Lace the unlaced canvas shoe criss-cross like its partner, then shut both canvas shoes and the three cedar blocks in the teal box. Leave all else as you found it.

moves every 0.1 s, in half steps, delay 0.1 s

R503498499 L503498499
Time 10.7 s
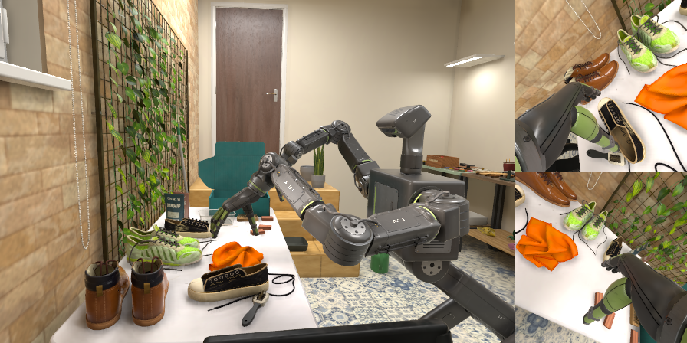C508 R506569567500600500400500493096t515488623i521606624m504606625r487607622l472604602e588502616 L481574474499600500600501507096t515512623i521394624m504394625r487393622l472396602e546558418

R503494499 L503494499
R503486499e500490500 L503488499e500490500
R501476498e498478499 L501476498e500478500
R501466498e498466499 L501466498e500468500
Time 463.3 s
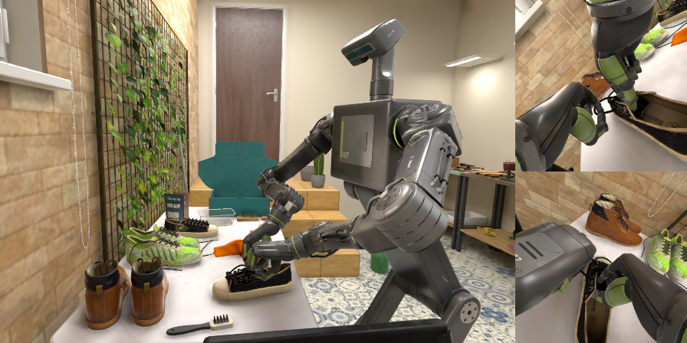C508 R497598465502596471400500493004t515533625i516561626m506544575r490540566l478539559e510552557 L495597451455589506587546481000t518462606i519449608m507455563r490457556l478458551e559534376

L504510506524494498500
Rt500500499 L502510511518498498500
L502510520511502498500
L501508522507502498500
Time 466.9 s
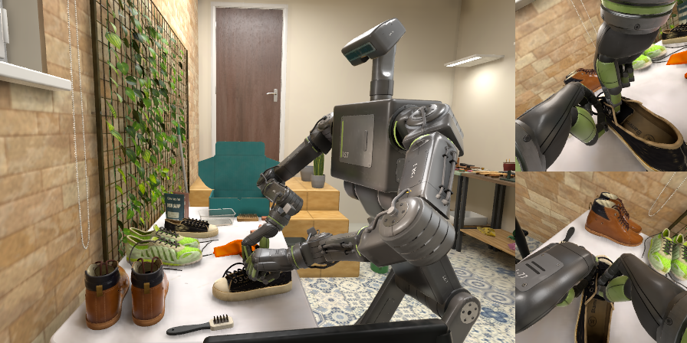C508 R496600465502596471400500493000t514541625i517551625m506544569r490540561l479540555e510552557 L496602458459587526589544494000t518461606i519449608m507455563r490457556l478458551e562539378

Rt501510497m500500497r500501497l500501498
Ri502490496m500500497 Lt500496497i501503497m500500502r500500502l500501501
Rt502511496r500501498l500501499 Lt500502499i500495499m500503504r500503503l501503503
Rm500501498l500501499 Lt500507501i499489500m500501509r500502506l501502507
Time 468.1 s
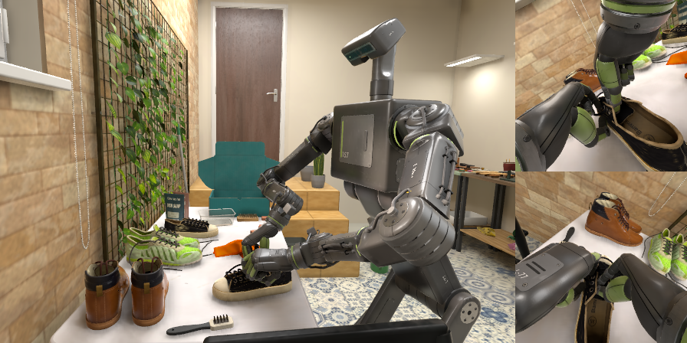C508 R496599465502596471400500493000t515541624i518550625m506545563r490543556l478542551e510552557 L496602458459587526589544494008t518469606i518436608m506456574r490459564l478461559e562539378

R501476509t501510497i501491497e490488503
R499476508t501512496i501490496e490486505 Li500501500
R499472510t502514496i502489496e492488506
R498470512t502516495i502487494e493490508
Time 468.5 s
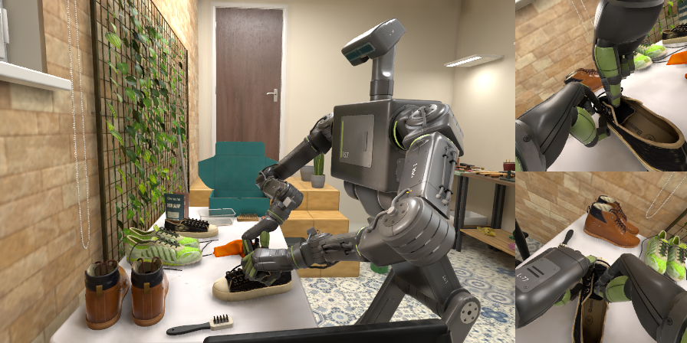C508 R496595466502596471400500493000t514541625i517550625m506545563r490543556l478542551e508550558 L496602458459587526589544494008t518469606i518436608m506457574r490459566l479461560e562539378

R499474515t502517494i502485493e494490511 Le494496500
R499482510t502518493i502482492e496492507 Li500501501
Rt503519493i502481492e497496501
hold
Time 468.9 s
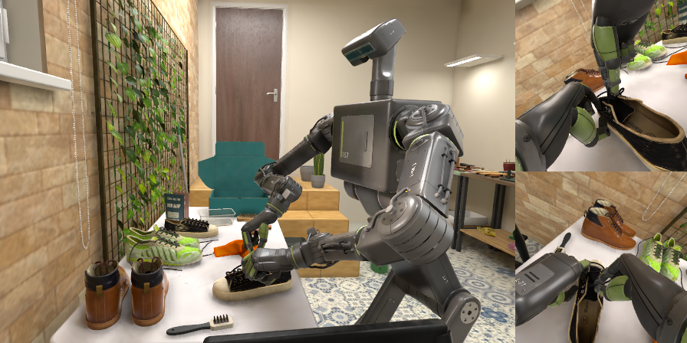C508 R495590468502596471400500493000t513544624i520550625m506545563r490543556l478542551e507548560 L496602458458587527589545494007t518469606i518437608m507457574r490459566l479461560e561539377

Rt505518493
hold
Ri503482492 L503498499
Rt507519493 L508486496
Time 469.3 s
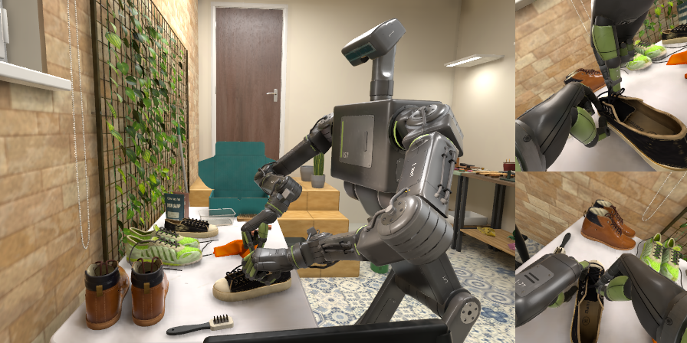C508 R495590468502596471400500493000t510543624i517548625m506545563r490543556l478542551e507548560 L496602458459587526589544494007t518469606i518438608m507457574r490459566l479461560e561539378

L515474493500502500500i499499500
L519468487497506503500
L521468482494514506500i500500499
L520472473486528510500
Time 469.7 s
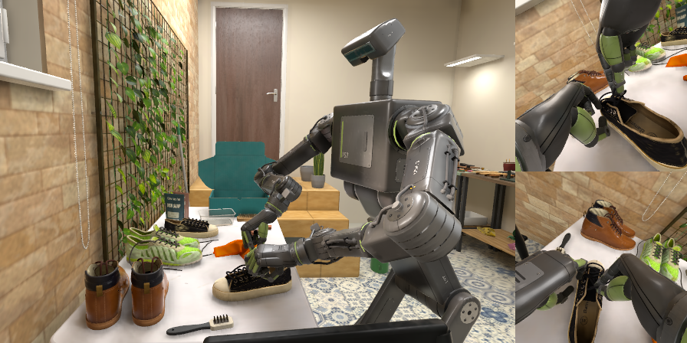C508 R495590468502596471400500493000t509544624i518547624m506545563r490543556l478542551e507548561 L498597456458587526589545492007t518469606i518437608m507457574r490459566l479461560e563536374

R502498501 L519478464478540514500
L520480460476548515500
L522480461476548515500
L522480461476548515500
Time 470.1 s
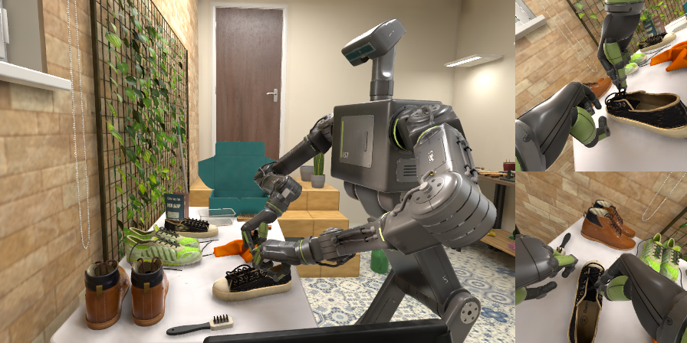C508 R495590468502596471400500493000t509544624i518547624m506545563r490543556l478542551e507548561 L502593449457587526578550462007t518469606i518438608m507457574r490459566l479461560e570526366

L520480465478548516500
L515484474483536511500
L510492482487522506500e532502494
L506492489492514504500e518502498
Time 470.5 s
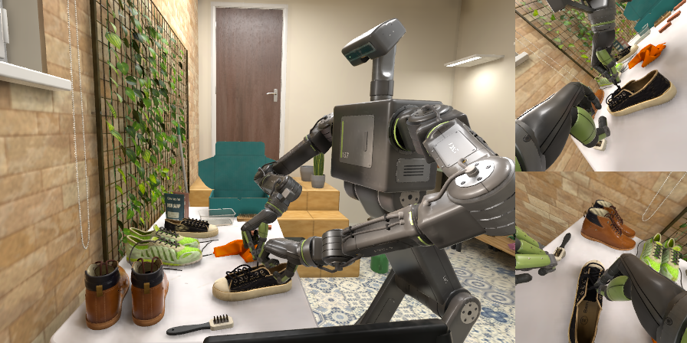C508 R495590468502596471400500493000t509544624i518547624m506545563r490543556l478542551e507548561 L506589441456586526555549433007t518469606i518438608m507457574r490459566l479461560e581521361

L505494491492512504500e510494497
R501498503 L505496491492512506500e491476495
L504494493494512504500e474462495
L504492493494512504500e470456496
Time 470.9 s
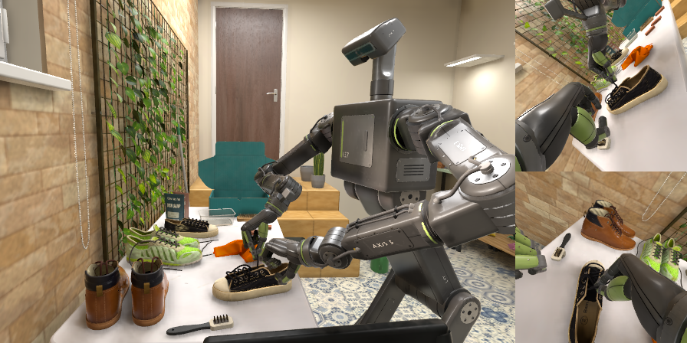C508 R495590468502596471400500493000t509544624i518547624m506545563r490543556l478542551e507547561 L507588438456586525546546424007t518469606i518438608m507457574r490459566l479461560e583519360

L506492496495510502500e478464497
L504496499497506501500
hold
hold
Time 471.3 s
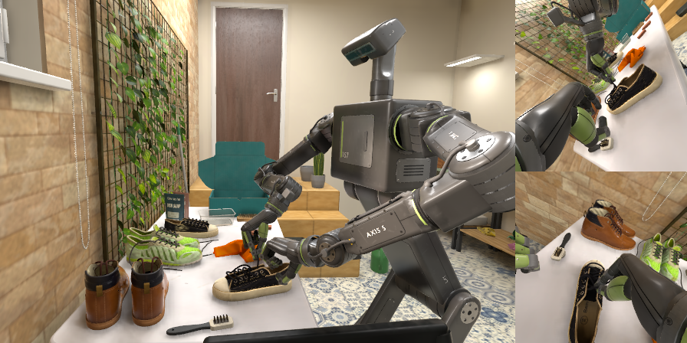C508 R495590468502596471400500493000t509544624i518547624m506545563r490543556l478542551e507548561 L508587436456586526540545420007t518469606i518438608m507457574r490459566l479461560e579512359

hold
hold
L500498506498500499500
L498502512494502498500
L497504520491506497500
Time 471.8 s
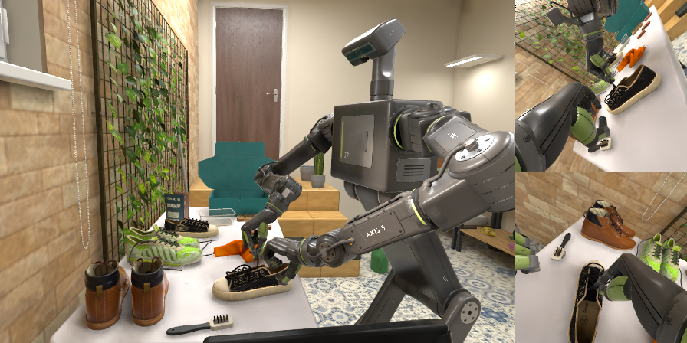C508 R495590468502596471400500493000t509544624i518547624m506545563r490543556l478542551e507548561 L508588437456586526540544420007t518469606i518438608m507457574r490459566l479461560e579512359

L497506528489508496500
L497506535487508494500
L496506537484508492500
L498502537482510492500
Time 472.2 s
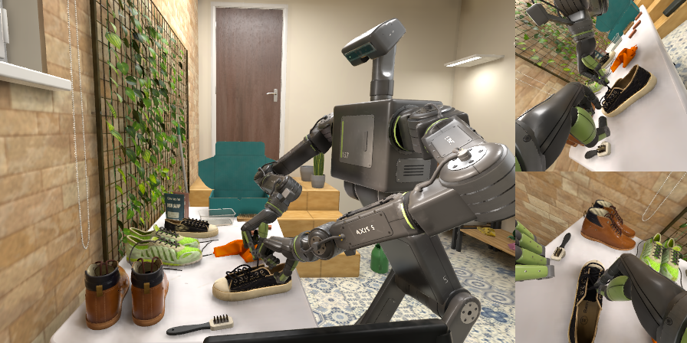C508 R495590468502596471400500493000t509544624i518547624m506545563r490543556l478542551e507548561 L507589442460589521537537415007t518469606i518438608m507457574r490459566l479461560e576517361

L500500536482510492500e485540518
L501498534484510490500e493550521
L506496527485510489500e499554523
L508492520483508488500e498552525
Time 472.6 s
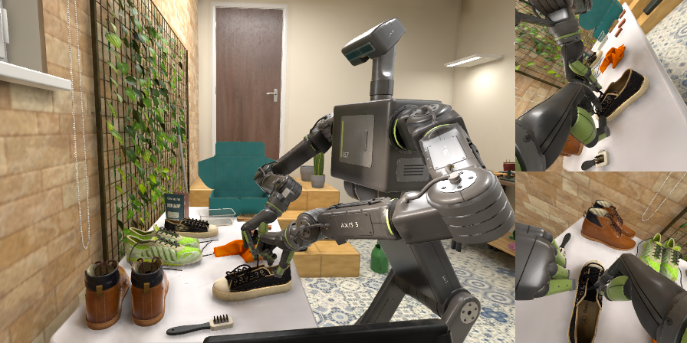C508 R495590468502596471400500493000t509544624i518547624m506545563r490543556l478542551e507547561 L506590449467594512532523408007t518469606i518438608m507457574r490459566l479461560e574527365

L511492512485506489500e504550525
L513490505487506489500e508548526
L513490498487506489500e509544524
L515492494489504490500e507538522
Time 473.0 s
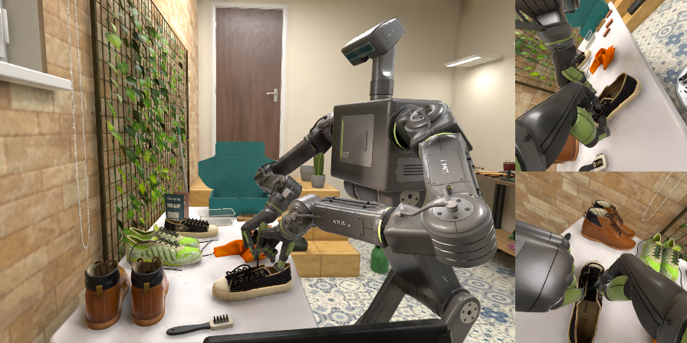C508 R495590468502596471400500493000t509544624i518547624m506545563r490543556l478542551e507547561 L508589451475597502529510405007t518469606i518438608m507457574r490459566l479461560e575537370

L513494492492502491500e511532518
L511494491494502492500e509526516
L510496495496502494500e504518512
L508498496497500497500e502508505
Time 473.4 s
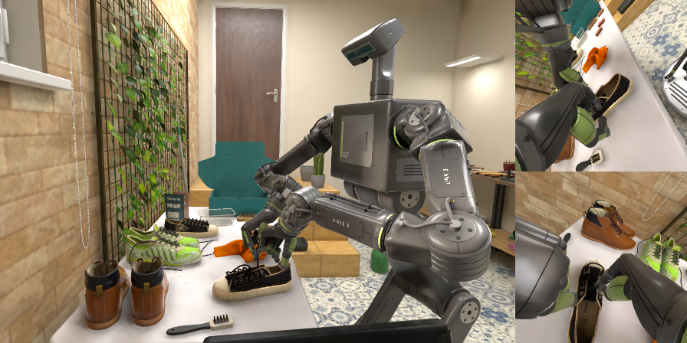C508 R495590468502596471400500493000t509544624i518547624m506545563r490543556l478542551e507547561 L511588449482598497527502404007t518469606i518438608m507457574r490459566l479461560e577545374

Le501502503
hold
hold
R501498503500498500500 L501500504t500501500i500499500
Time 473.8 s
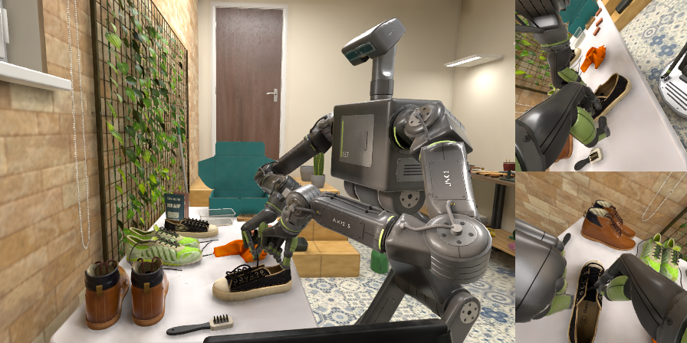C508 R495590468502596471400500493000t509544624i518547624m506545563r490543556l478542551e507547561 L512588448483599495527500404007t518469606i518438608m507457574r490459566l479461560e578546375

R496496505499484491500 L500508523t499507500i499493500
R491494508495468484500 L502516545
R486492510494462479500 L503522554
R486492510494460479500 L501522553
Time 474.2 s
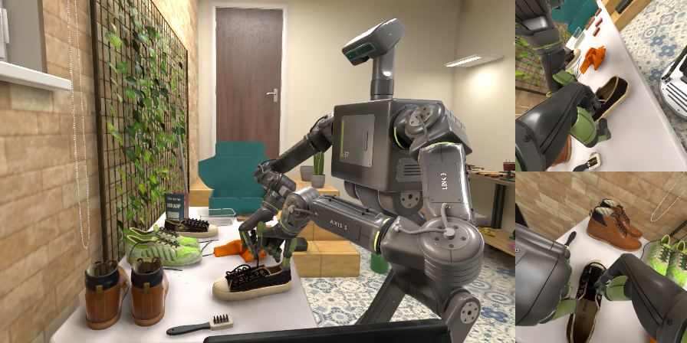C508 R494590469512595470402506481000t509544624i518547624m506545563r490543556l478542551e506544565 L512590453483599496527500404015t517474606i517432608m507457574r490459566l479461560e576548378

R487492508493460478500 L501522553
R489492507493464478500 L503522552
R494494504496478486500 L504524546
R500496500 L500528536
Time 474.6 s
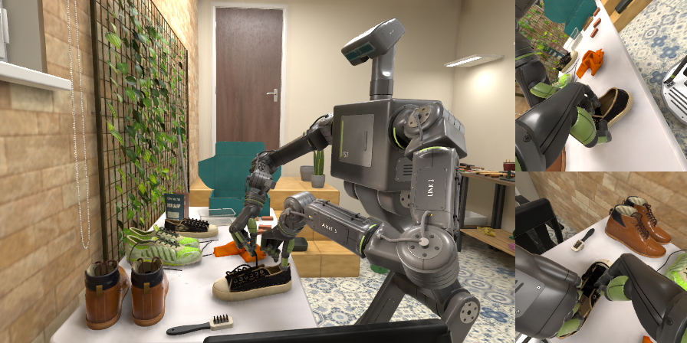C508 R492588471535590472414520454000t509544624i518546624m506545563r490543556l478542551e503535572 L512595464483599495527500404017t517476606i517431608m507457574r490459566l479461560e572554386

R503498499500498500500 L499534527
L498534518
R502498501 L499522508
hold
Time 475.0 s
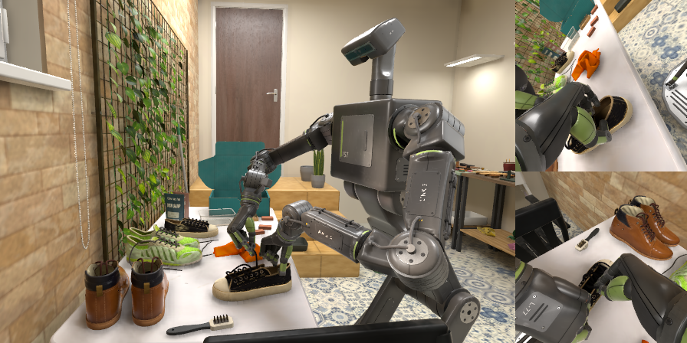C508 R492588471538589473416521450000t509544624i518546624m506545563r490543556l478542551e503534572 L511601471483598496527501404016t517476606i517432606m507457574r490459566l479461560e571558391

L504510499i499497503
Li499496503
R501498503499502502500 Li499496504
R502494507496510507500 Li499495504
R500488513494518513500e513506519
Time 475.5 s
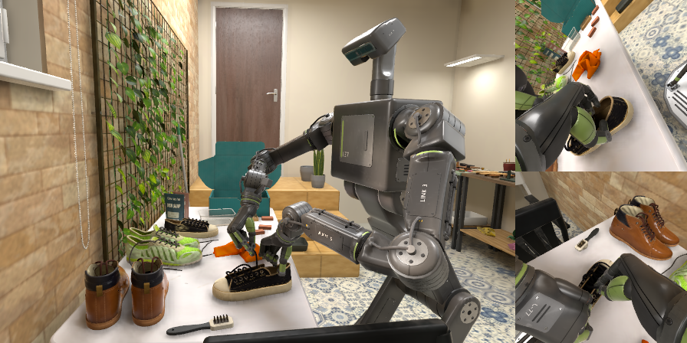C508 R492588471537589473415521451000t509544624i518546624m506545563r490543556l478542551e503534573 L511602471483598497527501404016t517476606i518433605m507457574r490459566l479461560e571558391

R499486515492522516500 Li499494505
R501488515492524518500 Lt501500501
R501488515492524518500 Li499493505
R500488513492522516500 Li498493505
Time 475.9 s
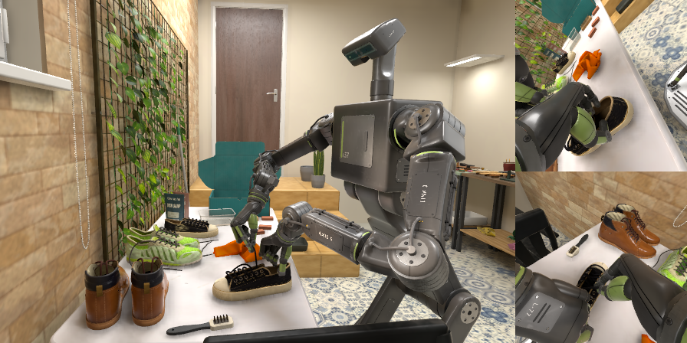C508 R491586473522591464407508464000t509544624i518546624m506545563r490543556l478542551e507537577 L511601471483598497527502404016t517476606i517433606m507457574r490459566l479461560e571559391

R499492508 Li498492505
R501496503499504504500 Lt500500499
L503512499
Li499492504
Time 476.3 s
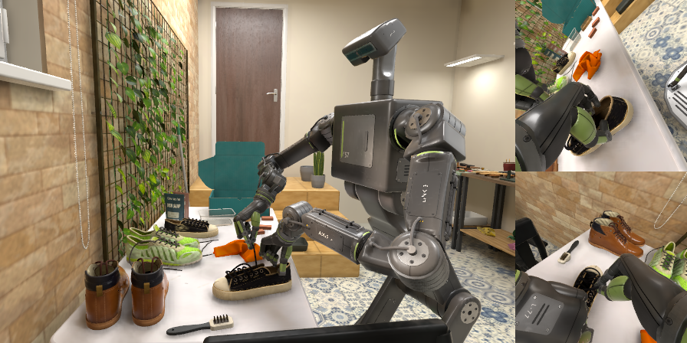C508 R491585475511591459404500473000t509544624i518546624m506545563r490543556l478542551e510539579 L511601471482598497527502404017t517476607i517432607m507457574r490459566l479461560e571558391

hold
hold
Li499493504
hold
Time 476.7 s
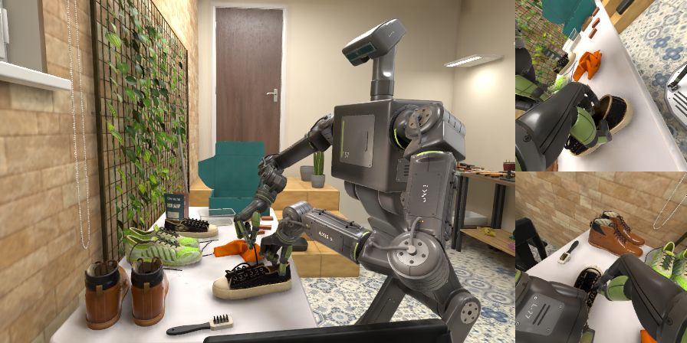C508 R491585475511591459404500473000t509544624i518546624m506545563r490543556l478542551e510540578 L511601472482598498527502404018t517476606i517430607m507457574r490459566l479461560e571559391

hold
R499494504 Li499496504
R499490508 L505512498
R501496504 L509494486i499497503
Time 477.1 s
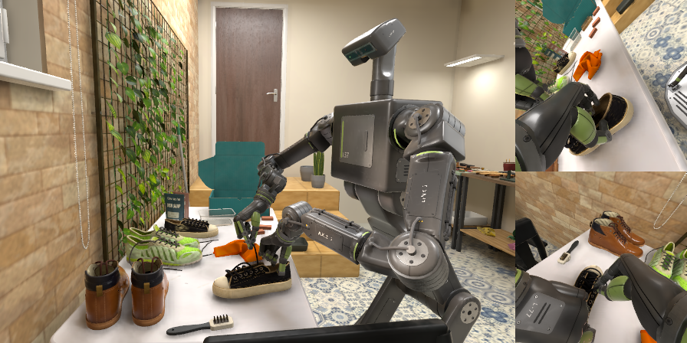C508 R491584475511591459404500473000t509544624i518546624m506545563r490543556l478542551e510539579 L511601471482598497527502404019t517476606i516428608m507457574r490459566l479461560e571559391

R504506495 L512470470t500497501i500502502
R505506491 L507458456500480494500t500496501i501505498
R506502496 L498458442506454487500i501504497
R518500498503510499500 L495466435512438483500i501507498
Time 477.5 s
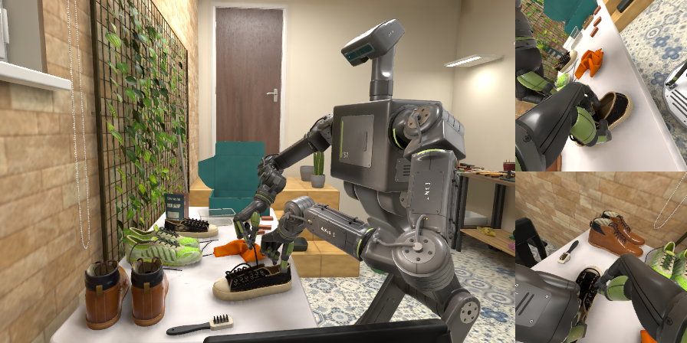C508 R491585475511591459404500473000t508544624i519546624m506545563r490543556l478542551e510540578 L512596466485599496532501405016t517474607i516429610m507457574r490459566l479461560e573556387

R530502498504522499500 L490470429513432481500i501507499
R539502498504528499500e507534467 L488472428515430482500
R539502498504528499500 L489472427516428484500t500499499
R539504498506528500500 L491472427519428487500t500498500i500502500
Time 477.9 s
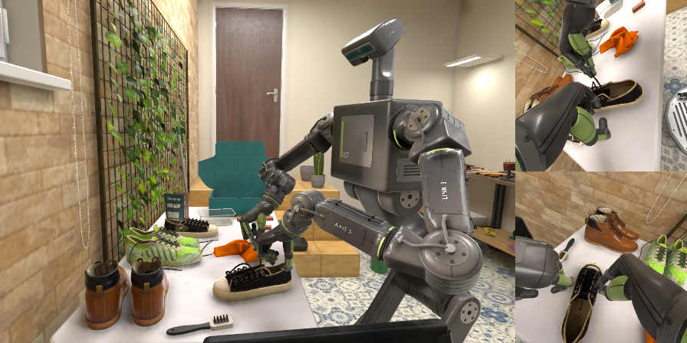C508 R496586475506592460401501486000t508545624i519546624m506545563r490543556l478542551e511545574 L510590451500600502573502432010t517472607i518437608m507457574r490459566l479461560e582555382

R536508500506528500500 L493472428520428490500t500497500
R530512506504528499500 L493472428522428493500t500500499i500502499l500500499
R521518512504530499500 L492474430521430494500t501497498i501504498m500500499r500500498l500500498
R514526513506530500500 L495482454514452496500t501500500i500501500m500500501r500501500l500500499
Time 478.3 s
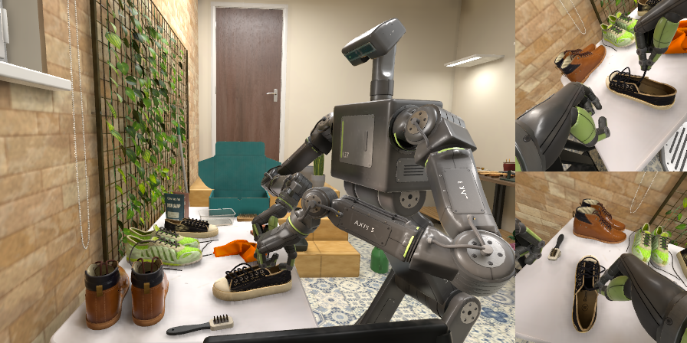C508 R503587475499593463400501507000t508545624i519546624m506545563r490543556l478542551e515553566 L508584436503598519598501480007t517469606i518438608m507457574r490459566l479461560e592553379

R510530514506530500500e518524472 L499492483507482498500t500498499i500502499m500500499
R509530518506530500500 Lt500500501i500498501m500500501r500500501l500500501
R509528518506530500500 L501498503498500499500
R506520513504520499500
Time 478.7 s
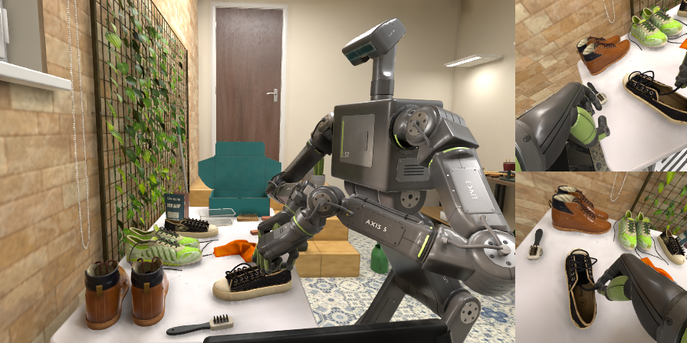C508 R505594478491595469405501530000t508545624i519546624m506545563r490543556l478542551e519559560 L507582430500596527600500501004t518468605i518440607m507457573r490460566l479461559e595553378

hold
hold
hold
Li499499501
R502498501 L501498503t500505506i498492509
